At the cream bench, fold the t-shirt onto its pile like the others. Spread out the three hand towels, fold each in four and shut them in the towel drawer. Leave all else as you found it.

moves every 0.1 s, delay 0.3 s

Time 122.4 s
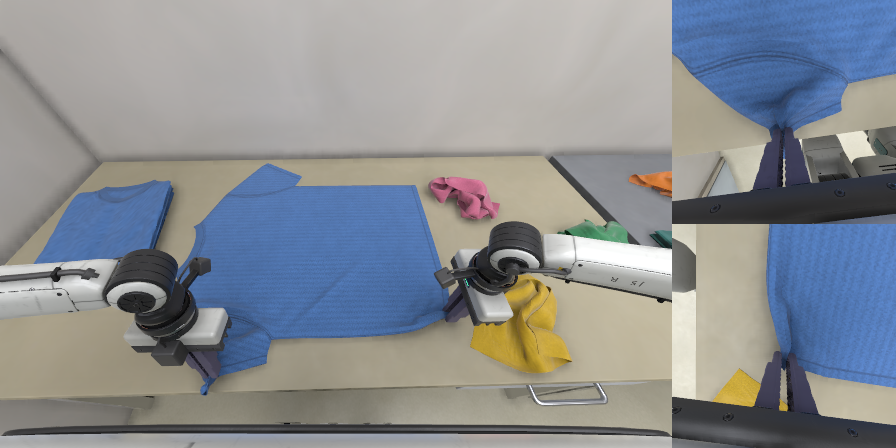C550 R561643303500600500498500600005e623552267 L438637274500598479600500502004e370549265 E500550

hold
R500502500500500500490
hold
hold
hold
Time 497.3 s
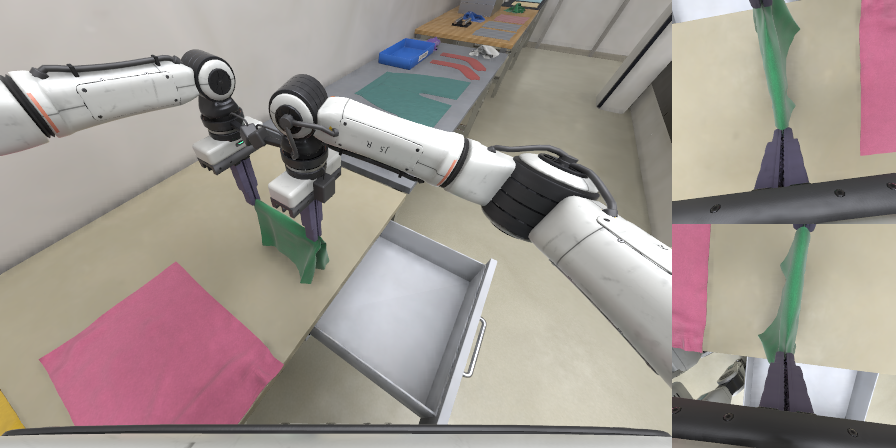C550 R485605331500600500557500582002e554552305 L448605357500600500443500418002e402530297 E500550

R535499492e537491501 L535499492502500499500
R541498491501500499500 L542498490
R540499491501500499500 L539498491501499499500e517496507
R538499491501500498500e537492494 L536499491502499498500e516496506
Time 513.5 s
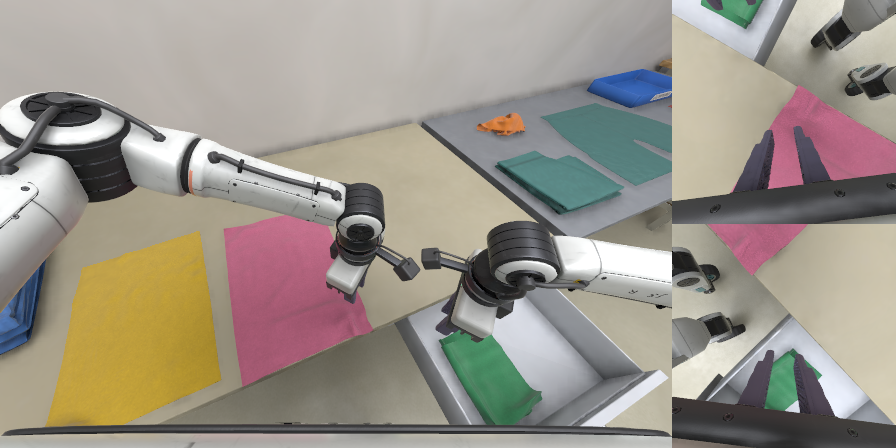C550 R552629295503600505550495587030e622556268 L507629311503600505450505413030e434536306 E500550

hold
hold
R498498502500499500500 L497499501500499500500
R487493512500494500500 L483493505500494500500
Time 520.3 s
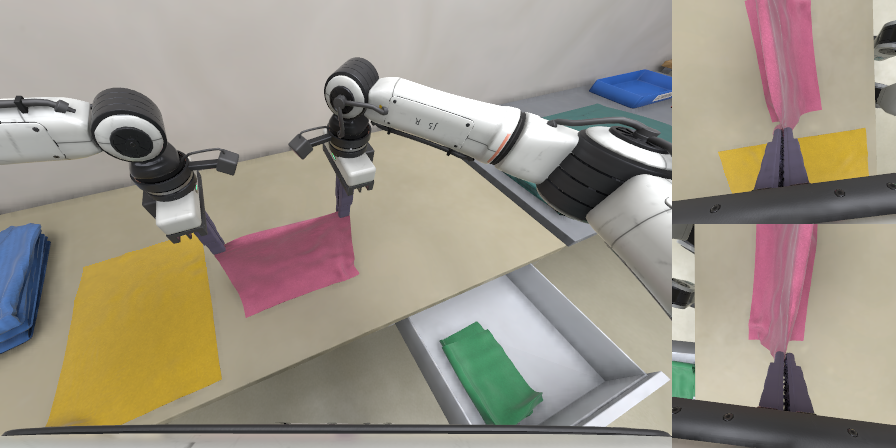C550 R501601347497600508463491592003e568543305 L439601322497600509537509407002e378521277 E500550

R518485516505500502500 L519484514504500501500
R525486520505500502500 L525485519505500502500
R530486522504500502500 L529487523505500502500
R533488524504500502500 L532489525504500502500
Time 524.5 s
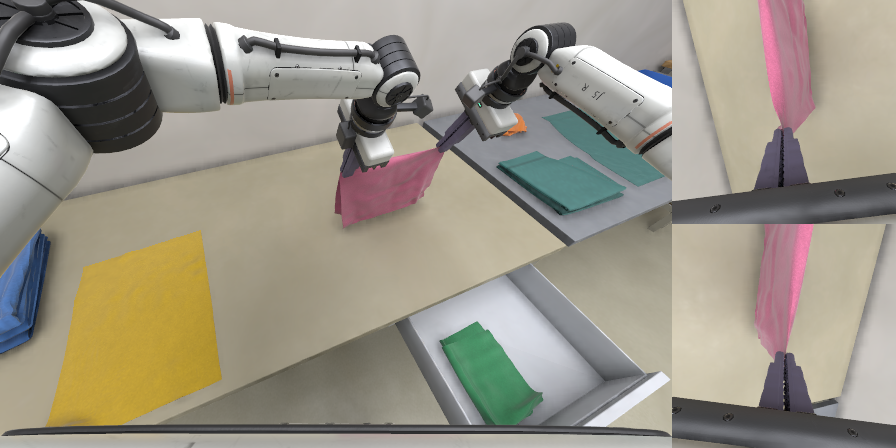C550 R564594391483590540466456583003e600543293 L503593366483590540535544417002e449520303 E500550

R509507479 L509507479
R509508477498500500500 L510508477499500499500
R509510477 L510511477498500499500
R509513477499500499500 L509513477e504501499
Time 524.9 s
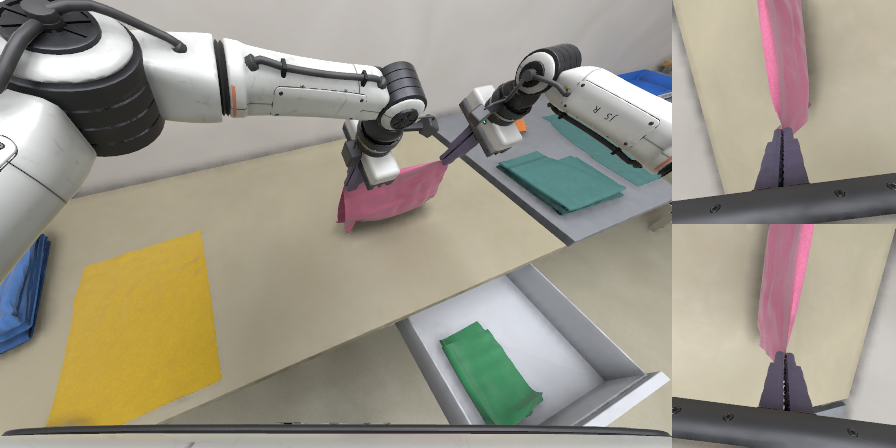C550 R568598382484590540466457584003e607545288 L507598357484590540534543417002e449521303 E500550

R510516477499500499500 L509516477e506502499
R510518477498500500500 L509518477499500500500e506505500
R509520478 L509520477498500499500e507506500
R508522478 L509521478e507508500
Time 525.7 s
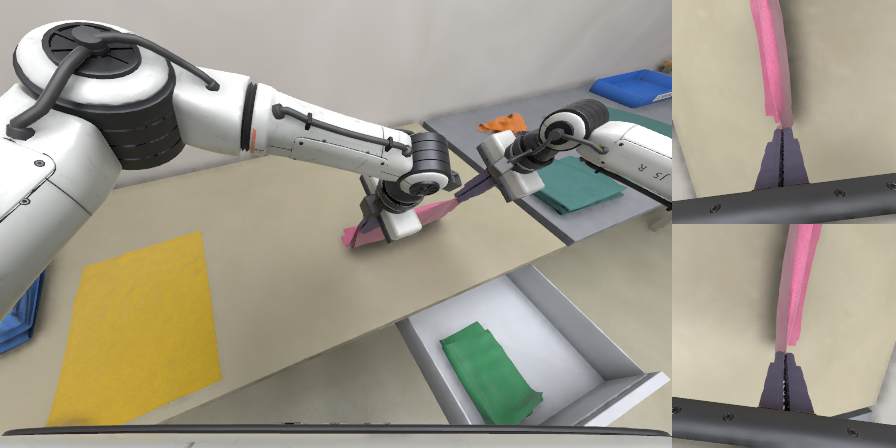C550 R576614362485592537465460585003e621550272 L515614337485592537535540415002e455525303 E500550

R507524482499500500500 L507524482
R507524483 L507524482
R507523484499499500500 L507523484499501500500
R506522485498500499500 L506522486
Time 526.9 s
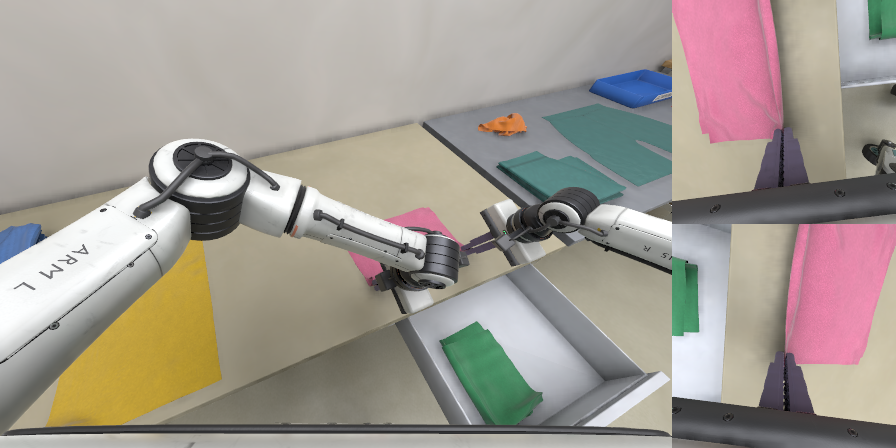C550 R584640344487594532465465587003e626554259 L522640319487594532536535413002e462547301 E500550

R500500500 L500500500
hold
hold
hold
R501502497497500499504 L501502497497500499505
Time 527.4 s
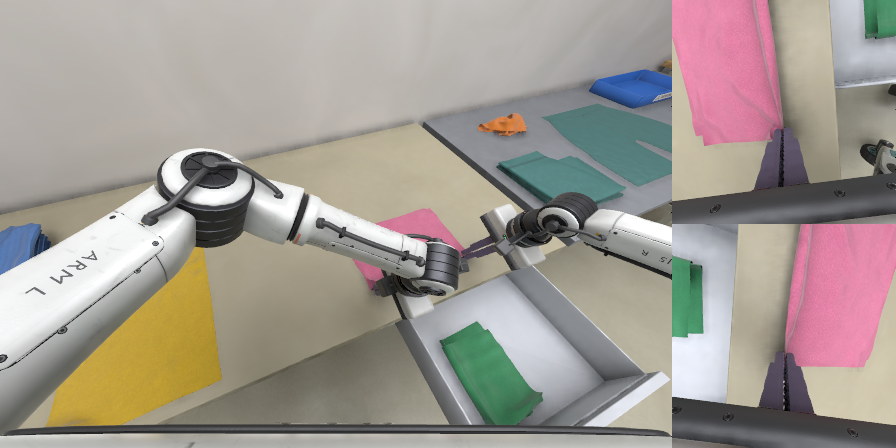C550 R584641343487594532465466587003e627555259 L523641318487594532536535413002e463548301 E500550

R502504495495500498510 L502504495495500498510
R502503495496500498500 L502503496495500498500
R502501496496500498519 L501501497496500498519
R501500497496500499500 L501500497497500498500
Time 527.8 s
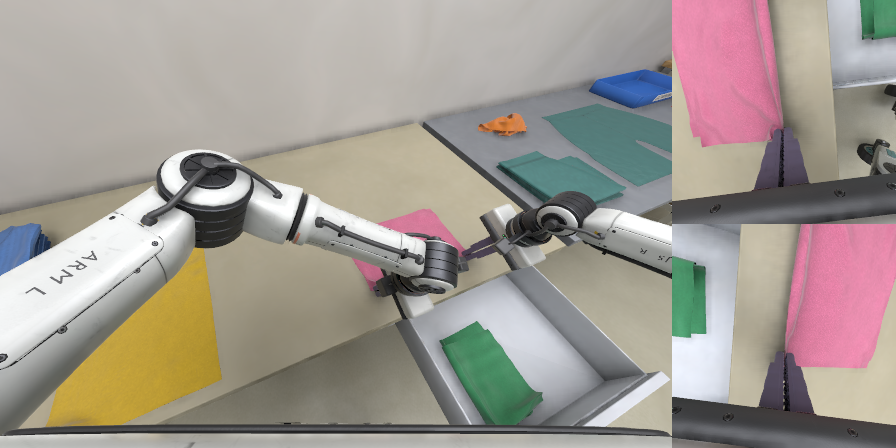C550 R584642342489596527464470588010e626555260 L523642317489595527536530412002e462549301 E500550

R501500497497500499508 L501500496497500498509
R501500496496500498500 L502500495496500499500
R502498494495500498507 L502499494495500498506
R503494492493500497500 L503494493493500497500
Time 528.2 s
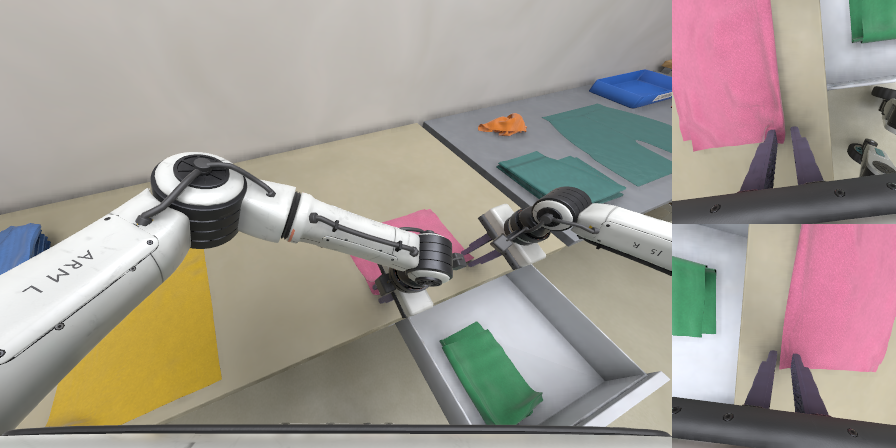C550 R585642341490597523464475590030e625555262 L524642315491597523537525410030e460550301 E500550

R503489493491500496500 L503488493491500497500
R500479498492500497500 L501479498492500497500
R498472505493500497500 L497472506493500497500
R495472514494500497500 L494472514494500498500
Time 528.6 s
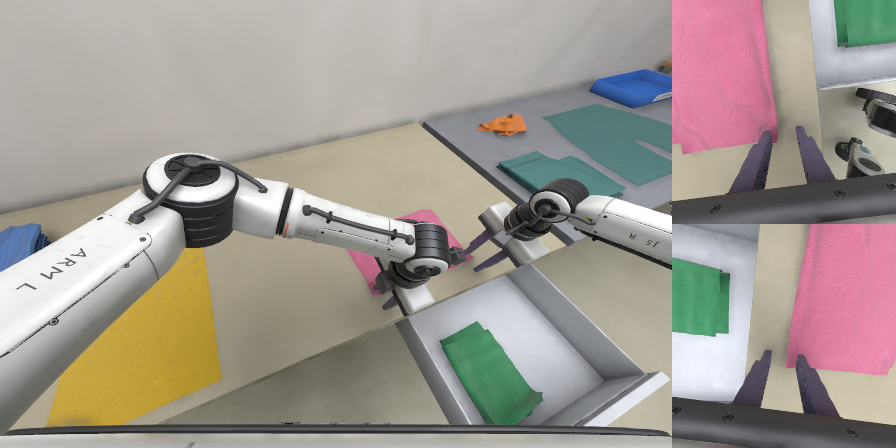C550 R586640338495599513463486592037e624554265 L525639312495599513538514408036e457550302 E500550

R491476523495500498500 L492477522495500498500
R488480533496500499500 L488481532496500498500
R486484537496500498500 L486484538497500499500e491491502
R490491524 L490491526498500499500
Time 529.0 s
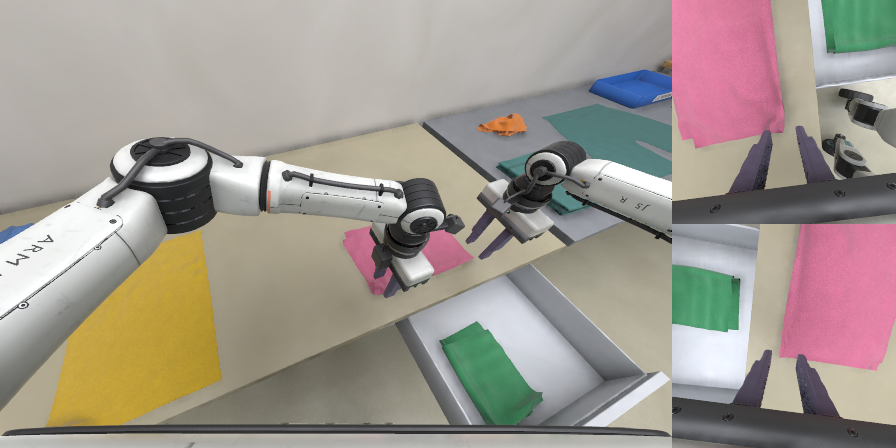C550 R583627345499600503462497593037e618552274 L522627320499600503538503407036e451546304 E500550

R497497508 L496497508
hold
hold
hold
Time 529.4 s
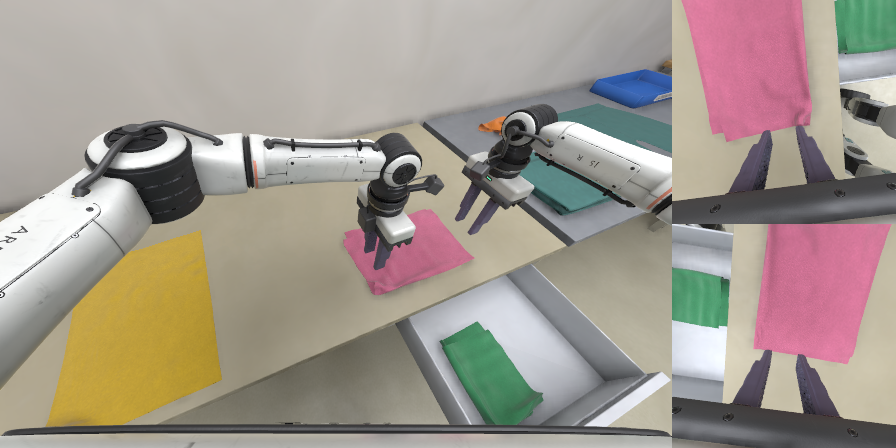C550 R580623354500600499462501593037e609551285 L518623329501600500538499407036e448543305 E500550

hold
B500500503
B500500513
B500500528
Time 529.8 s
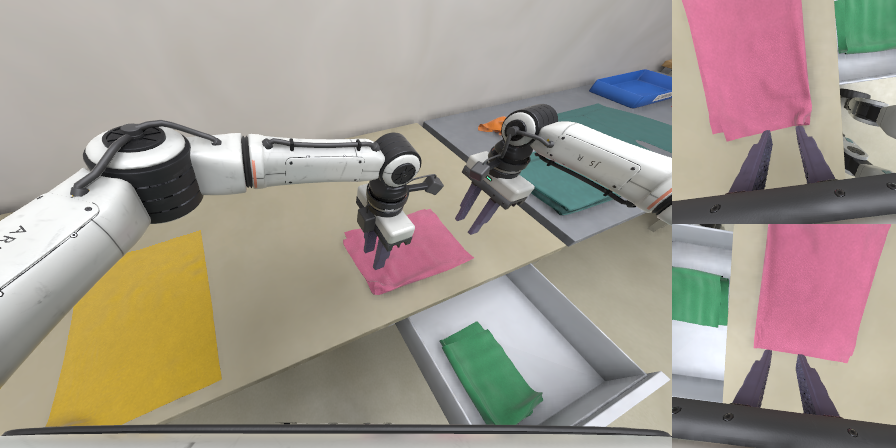C550 R580623354500600500462500593037e609551285 L518623329500600500538500407036e448543305 E500550

R498498501 L499498501 B500500543
B500500554
R498499501 L499499500 B500500562
B500500567
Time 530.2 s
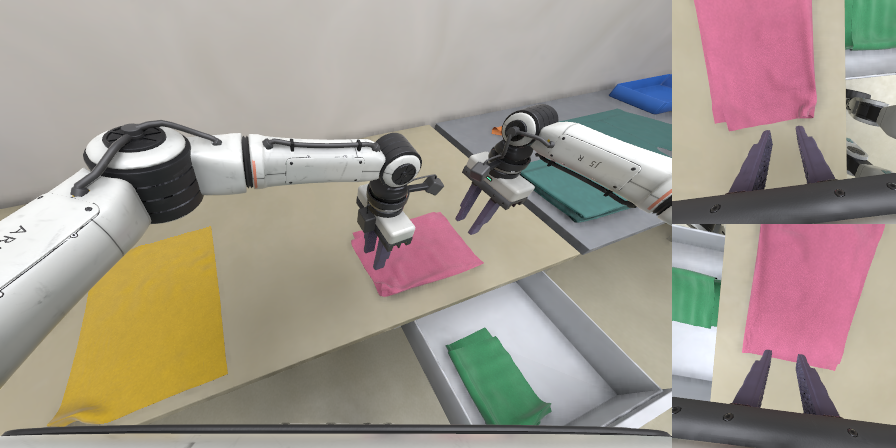C550 R580623354500600500462500593037e609551285 L518623329500600500538500407036e448543305 E500550

R499500500500499500500 B500500570
R500499500 B500500569
B500500565
B500500557
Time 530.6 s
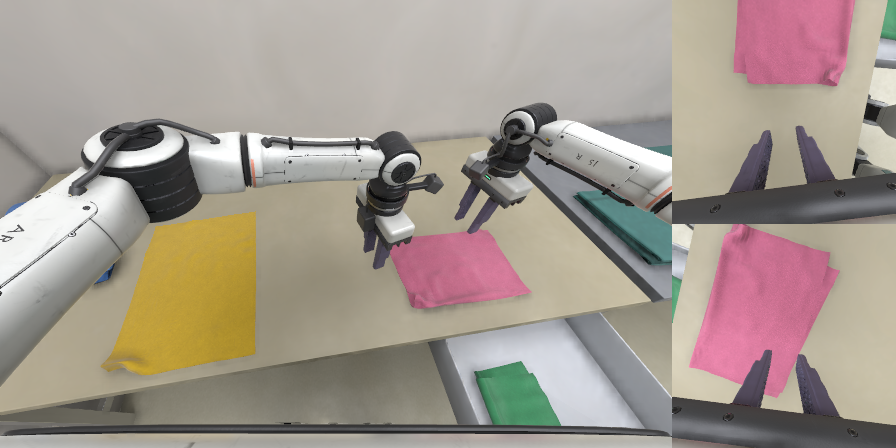C550 R579623354500600500462500592037e609551285 L518623329500600500538500407036e448543305 E500550

B500500547
R501500499 B500500535
B500500521
L501500500
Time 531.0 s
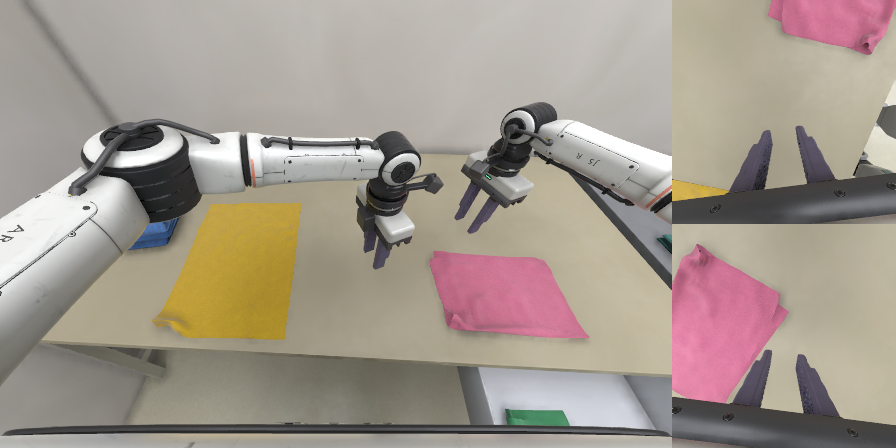C550 R579623354500600500461500592037e609551285 L518623329501600500538500407036e448543305 E500550

R502503499 L502503500
hold
R500501500500501500500 L500501500
hold
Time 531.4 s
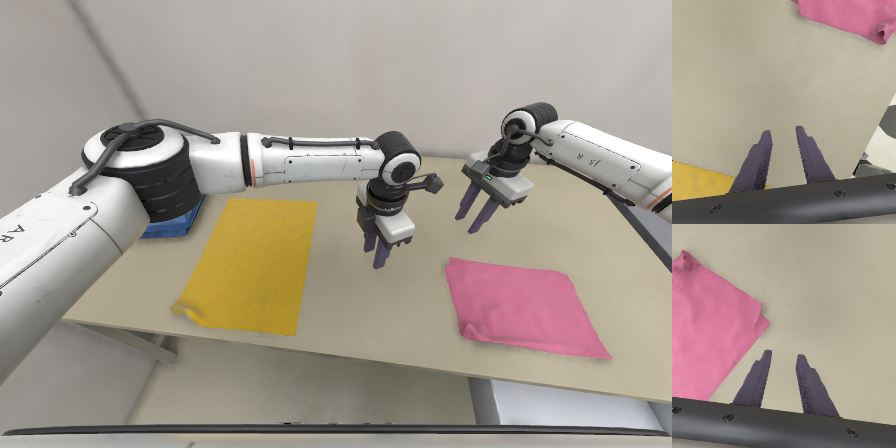C550 R580624354500600500461500592037e609551285 L519623329500600500538500407036e448543305 E500550

hold
hold
R483496499500502500500 L480496504500502500500
R467494498500505501500 L460494508500505500500
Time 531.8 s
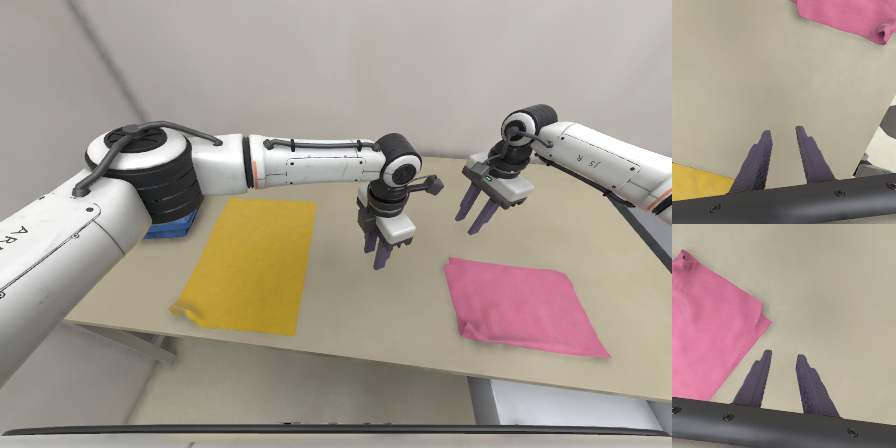C550 R580624354500600500462500593037e609551285 L519623329500600500538500407036e448544305 E500550

R460494498500506501500 L453495509500506500500
R460496498500506501497 L454497508500506500497
R460498498500505501500 L455497509500506500500e461494497
R460498498499505501496 L455498509499505501496e463492495
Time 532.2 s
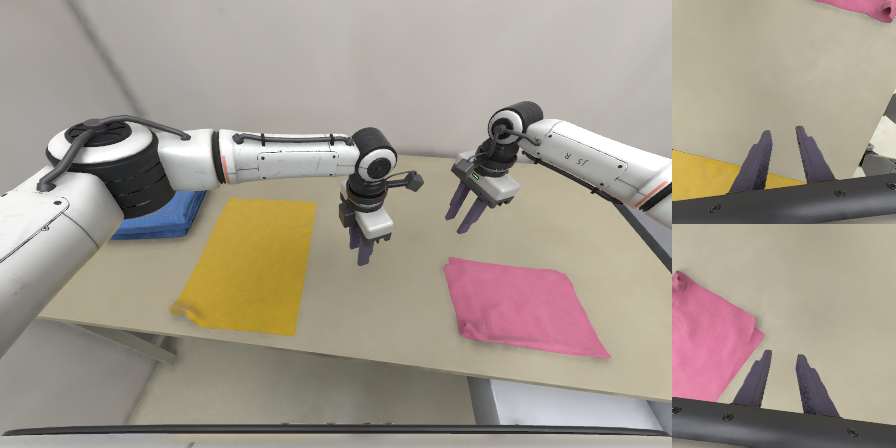C550 R568622353499600500468500595037e606552287 L505622331500600501532500405036e435542306 E500550

R459498498499506501500 L454498509499505501500
R459498498500506501500 L455498509500506501500
R458498498500505501500 L455498509500506500500
R458500497500505501497 L455500509500505500500
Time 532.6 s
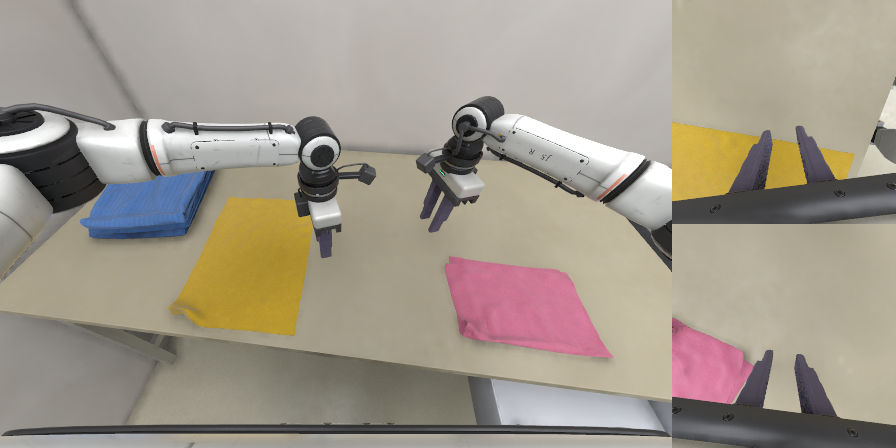C550 R550619352498600499476500597033e598552293 L484619335500600500524500403032e417538303 E500550

R458500498500506501500 L455500510500505501500e472496487
R458500498500506501500 L456500510499505501500e474495487
R457501497500505501500 L456501509500505500497e475498486
R456502497500505501500 L455502509500505500500e476500486
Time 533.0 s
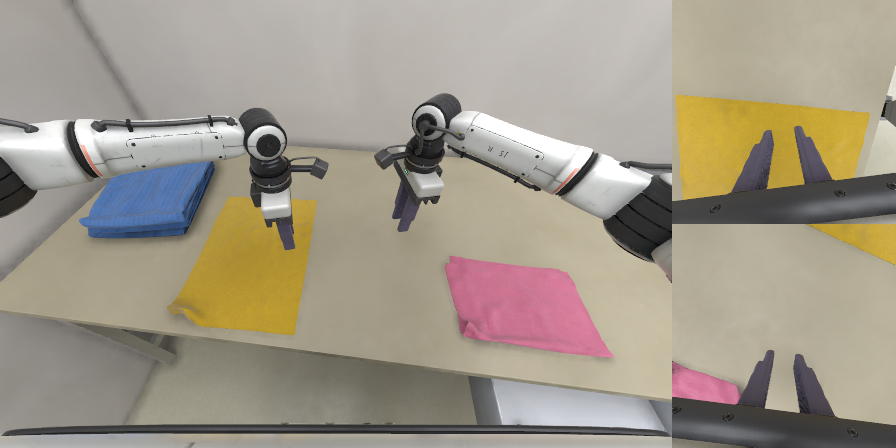C550 R531619351497600499485500599030e587553298 L464619339500600500515500401032e403539298 E500550

R455501498500505501500 L456501510500505501500
R456502498500505500500 L456502510500505501500
R455503498501504500500 L456503510500505500500
R454503497501504501500 L456504510500505500500
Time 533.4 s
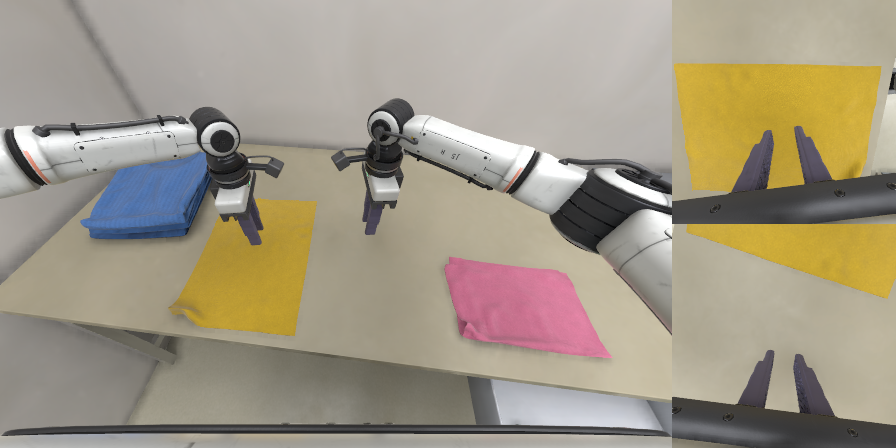C550 R509620349496600499494501600030e573554303 L442620344500600500506500400029e392538292 E500550

R454504497500505501500 L457504510500505500500
R454504498500505501500 L457504510500505501500e489499489
R452505497501505501500 L456505510500505501500e491498491
R455505497501504501500 L459504510500504500500
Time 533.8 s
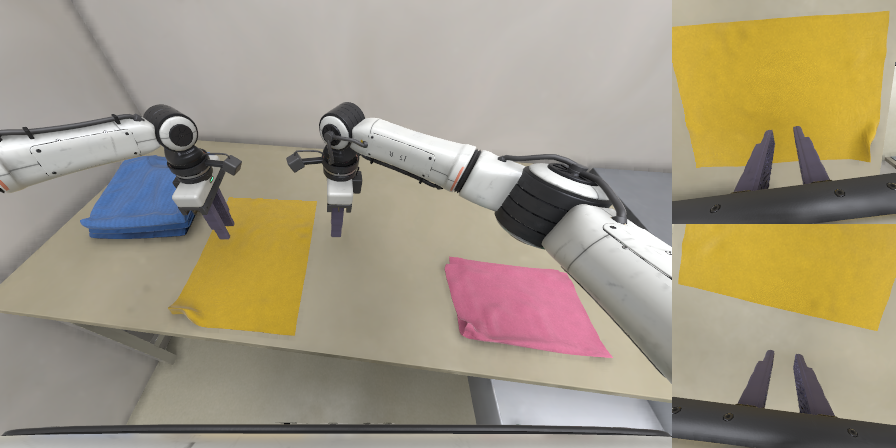C550 R491622348496600499500501600030e555554304 L425622348501600500500500400029e385540286 E500550

R473503498 L476503506
R492500500501501500500 L492501502501501501500
hold
hold
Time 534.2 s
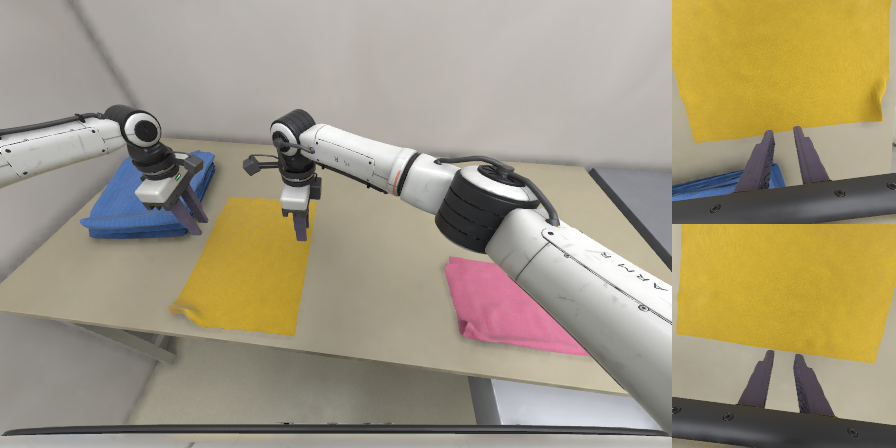C550 R474623347495600500506500600030e538553302 L409623351501600499494499400029e383540283 E500550

hold
hold
R500517500 L501516500
R500532499 L501532500
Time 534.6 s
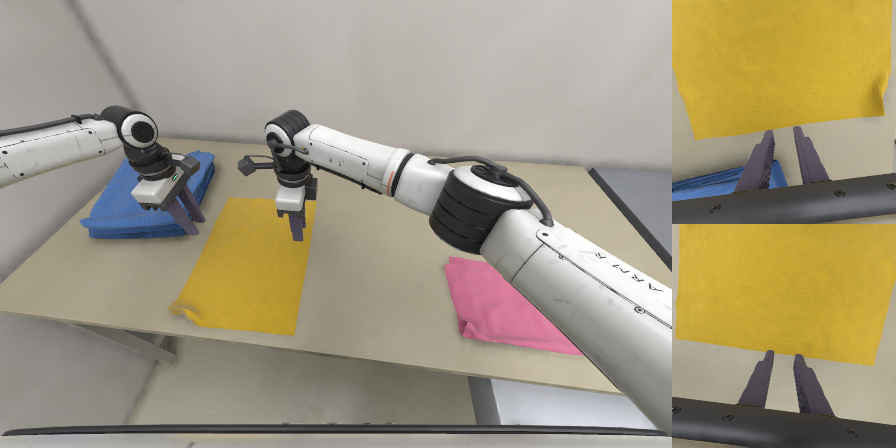C550 R474623347495600501506500600030e537553302 L408623352500600500493500400029e382540283 E500550

R499535498 L500536499
R500529499 L500529499
R500523499 L500523500
R500518500 L500518500
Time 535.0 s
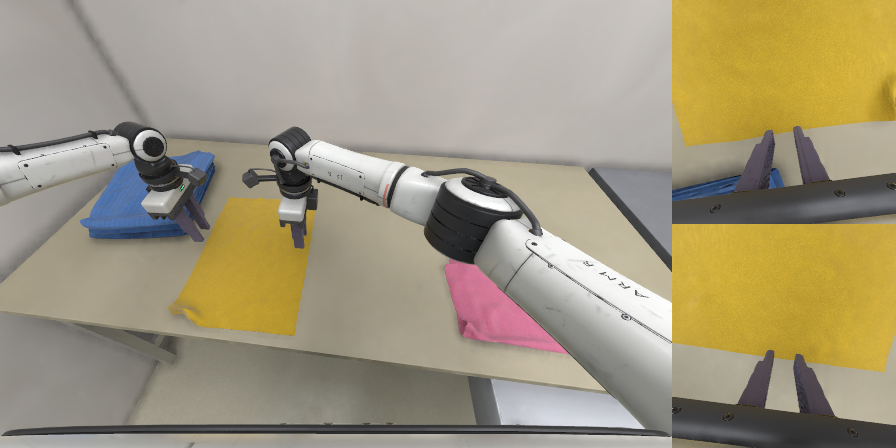C550 R474636346495600500506500600030e536558300 L409636351500600500493500400029e384545284 E500550

R500513501 L499514500e504503502
R500510500 L500510500
L500505500
R500502500
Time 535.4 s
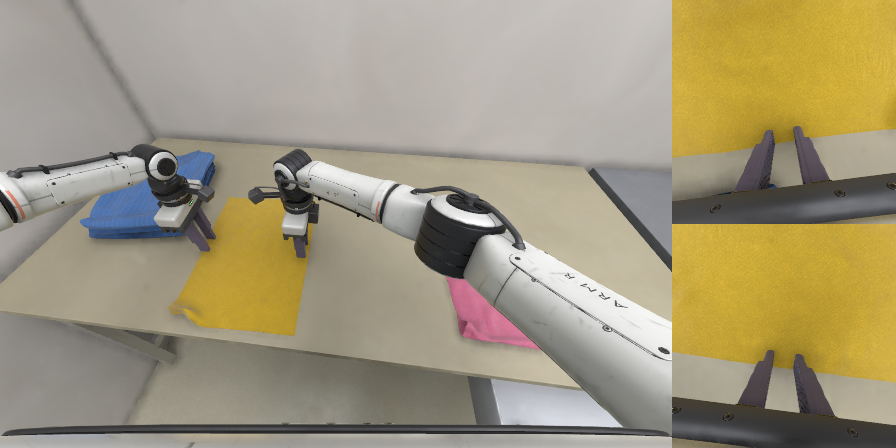C550 R474643347495600500507500600030e533562298 L409643351500600500493500400029e385549285 E500550

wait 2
R500502499500500500490 L500502500500500500490
R500502499500500500490 L500502499500500499490
R500502499499500500490 L500502498500500499490
R500502499499500500490 L500502498499500500490
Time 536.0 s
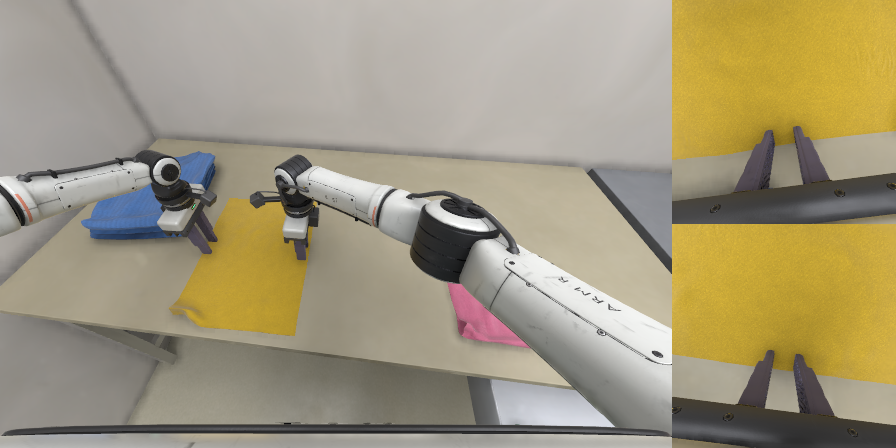C550 R473644347495600501506500600030e532562298 L408644352499600500493500400029e386549286 E500550

R500502499500500500490 L500502498
R501502499500500500494 L500502498500500500490
R500502498500500500494 L499502498500500500494
L499502498
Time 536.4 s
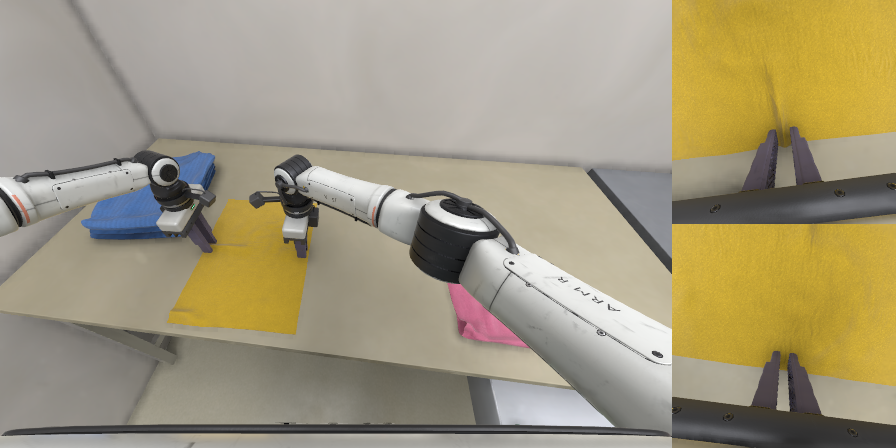C550 R473644346495600500506500600011e532562298 L409644351500600500493500400019e386549285 E500550

R500502499 L500502499500500500495
hold
hold
R501497499500500500509
